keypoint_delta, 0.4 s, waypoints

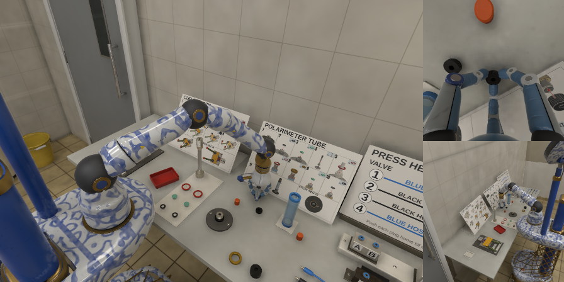R 221 810 763, 0 100 0, 29 0 96, 21, tips 0 -19 146, 16 9 146, -16 9 145. Base. Camera 1631, 1 57 82, 100 -2 0

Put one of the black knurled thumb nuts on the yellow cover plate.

R406428492570493539541489512t500514494i483490491m517490490 B500500500
